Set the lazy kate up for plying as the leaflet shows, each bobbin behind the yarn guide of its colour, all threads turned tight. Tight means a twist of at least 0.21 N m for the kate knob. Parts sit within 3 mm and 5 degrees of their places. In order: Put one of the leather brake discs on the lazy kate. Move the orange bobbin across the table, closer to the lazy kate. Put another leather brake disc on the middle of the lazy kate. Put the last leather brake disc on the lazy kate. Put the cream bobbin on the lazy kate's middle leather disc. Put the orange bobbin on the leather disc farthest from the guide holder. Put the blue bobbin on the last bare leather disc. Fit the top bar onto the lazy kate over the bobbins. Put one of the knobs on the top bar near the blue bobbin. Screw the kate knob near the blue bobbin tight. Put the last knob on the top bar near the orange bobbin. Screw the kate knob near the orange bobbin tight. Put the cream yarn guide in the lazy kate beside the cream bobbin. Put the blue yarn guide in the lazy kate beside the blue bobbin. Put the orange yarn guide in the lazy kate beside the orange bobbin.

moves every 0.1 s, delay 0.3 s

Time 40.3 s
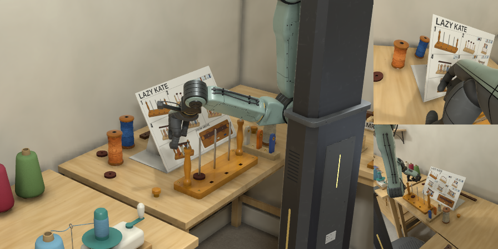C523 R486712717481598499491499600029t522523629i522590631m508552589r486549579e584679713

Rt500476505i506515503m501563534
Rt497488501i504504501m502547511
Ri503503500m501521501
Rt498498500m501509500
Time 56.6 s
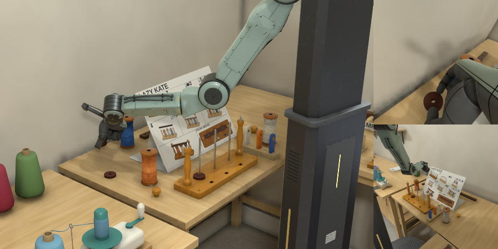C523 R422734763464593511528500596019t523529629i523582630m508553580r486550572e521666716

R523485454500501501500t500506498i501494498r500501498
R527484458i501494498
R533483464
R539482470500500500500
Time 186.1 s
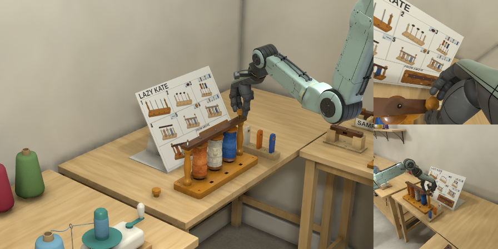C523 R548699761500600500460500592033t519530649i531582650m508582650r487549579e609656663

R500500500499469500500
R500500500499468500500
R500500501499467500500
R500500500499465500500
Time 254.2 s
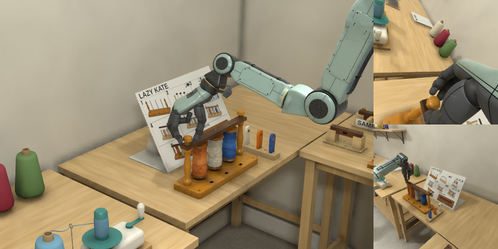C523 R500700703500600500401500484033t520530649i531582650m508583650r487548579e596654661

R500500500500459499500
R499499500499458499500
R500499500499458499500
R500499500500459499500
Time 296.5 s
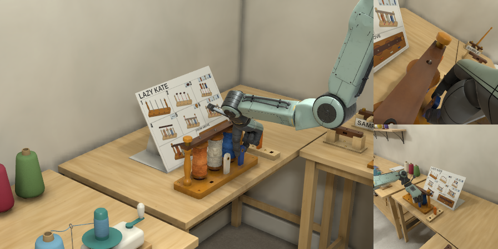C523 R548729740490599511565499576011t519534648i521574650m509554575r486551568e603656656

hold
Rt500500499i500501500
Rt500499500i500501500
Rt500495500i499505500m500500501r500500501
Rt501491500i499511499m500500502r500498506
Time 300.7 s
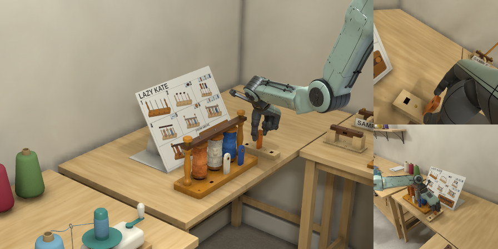C523 R568729775489599509564500577024t520526648i519587650m508553589r487549579e602652673

Rt500503500i501496500
Rt500503500i500496500
Rt500503500
Rt500503500i500496500
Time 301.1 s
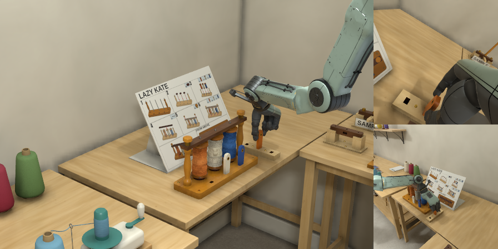C523 R568729775489599509564500577018t520531648i520582650m508553589r487549579e602652673

Rt499503500i500496500
Rt500499500i500499500
Rt500504499i500496499m500500499
Rt501510497i501491497m500499496r500500497
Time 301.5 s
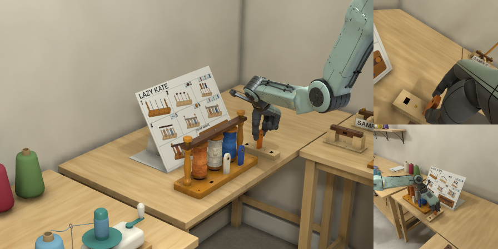C523 R568729775489599509564500577013t520534648i521579650m508553590r487549579e602652673

R500499500t501515496i502487496
R500491500m500500496r500500496
R500482498t501514497i502487497m500500496r500500497
R499477492m500500496r500500497
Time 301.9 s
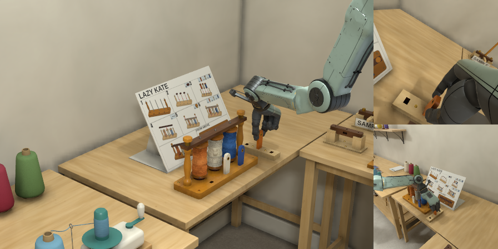C523 R568729775489599509564500577011t520535648i521577650m508553588r487549579e602652673

R498478484m500500496r500500497
R494486468i502487496m500500496r500501497
R492496452
R491501445t502513496m500500496r500501497
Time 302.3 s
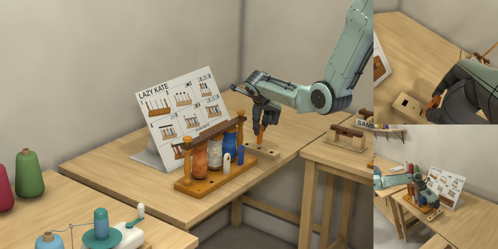C523 R567723773489599509564500577010t519536648i521577650m508552583r487549574e603653670

R490501445
R488501446m500501498r500501497
R485502447
R480502449
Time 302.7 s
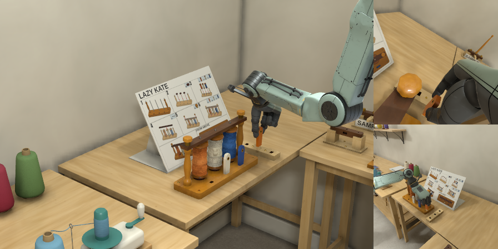C523 R564719755489599509564500577010t519536648i521577650m508552579r487550571e609657657

R474502452m500501499r500501499
R468501456
R462501461
R456501467
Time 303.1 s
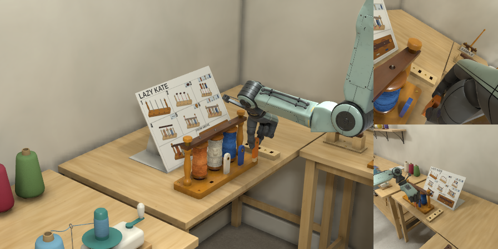C523 R557719732489599510564499577010t520536648i521577650m508553577r487551568e615659647

R452501472
R449501478
R450502484
R464507490
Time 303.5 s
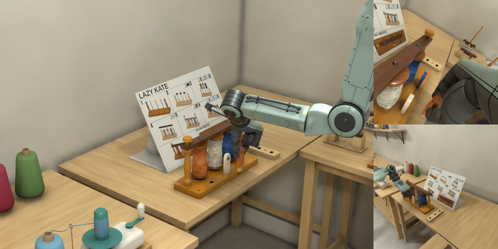C523 R541719715489599510564499577010t520536648i521577650m508554576r486551567e609658647

R482511495
R494508499
hold
R500500500
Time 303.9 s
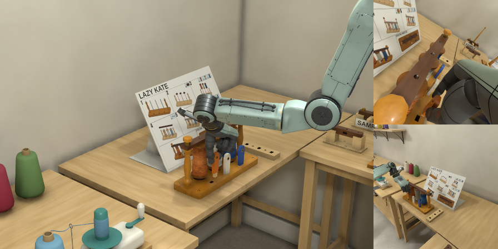C523 R522721707490599509564499577010t520536648i521577650m508554576r486551567e593654650

hold
hold
hold
R500503500
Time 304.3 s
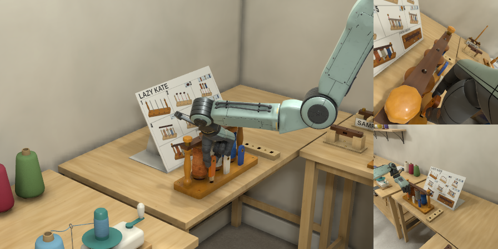C523 R520723707489599509564500577010t520536648i521577650m508554576r486551567e591654650

R500506500501501499500
R500508500
R499509500
R500510500
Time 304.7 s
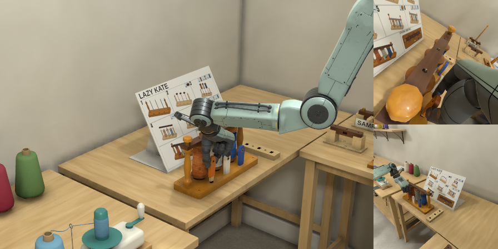C523 R520724707489599509564500577010t520536648i521577650m508554576r486551567e591654650

R500508500
R501505499
hold
R500500500
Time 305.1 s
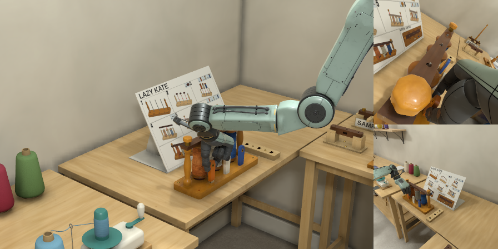C523 R520728707490599510565499576010t520536648i521577650m508554576r486551567e589653651

hold
Rt501510498i501490498
Rt500503499i500497499
Rt500499500i500501500
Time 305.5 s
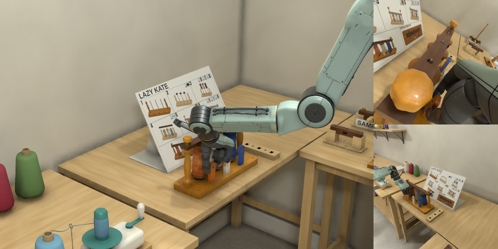C523 R520729707490599510565499576010t520536648i521577650m508554576r486551567e589653651

hold
Rt500499500i500501500
hold
Rt500497500i500503500
Rt500492500i499507500m500499504r500499503
Ri499507500m500499507r500497507
Rm500500507r500497508
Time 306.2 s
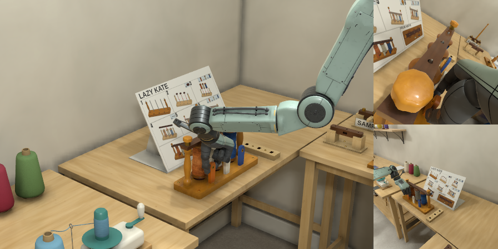C523 R520729707490599510565499576014t520534648i521579650m508554576r486551567e589653651

Rm500500507r500498508
Rm500500503r500500505
R500498500m500500503r500500504
R500489500m500500503
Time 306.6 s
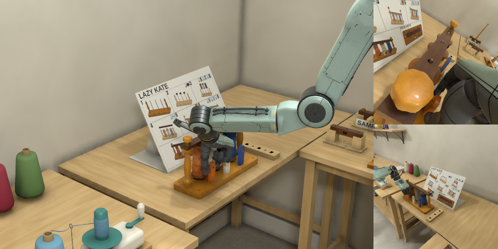C523 R520729707490599510565499576024t519526648i520586650m508553582r487549574e589653651

R502479498
R512474491m500500502
R522472483m500500502
R528474477
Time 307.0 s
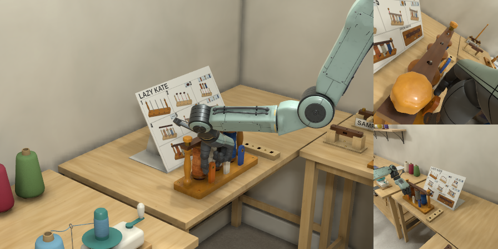C523 R520727707490599510565499576025t519526648i520587650m508553586r487548579e590653651

R529477476
R524483481
R516489487
R507495493
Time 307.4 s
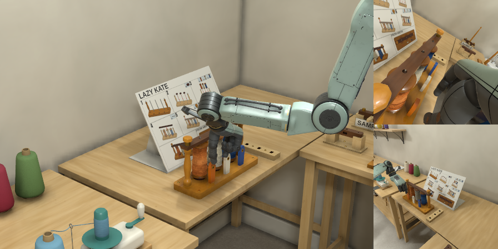C523 R528715700490599510564499576025t520526648i520587650m508553589r487548580e600657647

hold
hold
hold
R501500500
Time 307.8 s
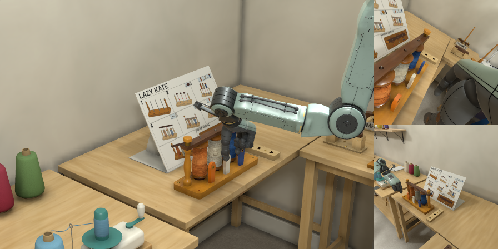C523 R535710694490599510564499576025t520526648i520587650m508553589r487548580e609658644

hold
hold
hold
hold
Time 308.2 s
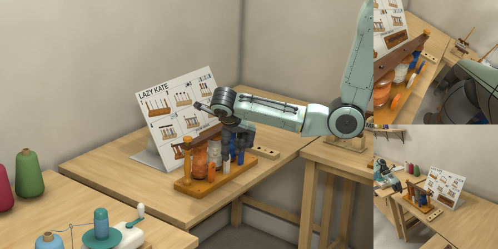C523 R535710694490599510565499576025t520526648i520587650m508553589r487548580e608658644

hold
hold
hold
hold
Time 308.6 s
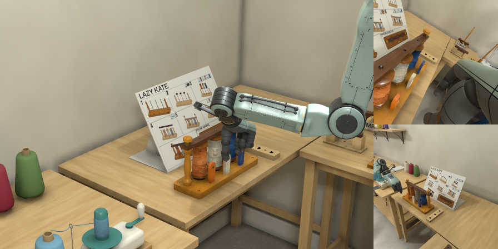C523 R535710694490599510565499576025t520526648i520587650m508553589r487548580e608658644

hold
hold
hold
hold
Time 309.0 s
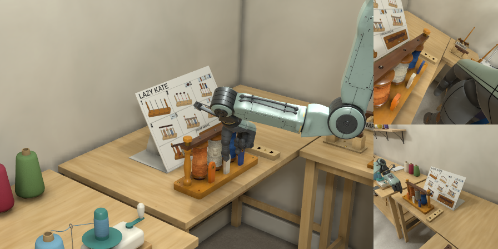C523 R535710694490599510565499576025t520526648i520587650m508553589r487548580e608658644

done
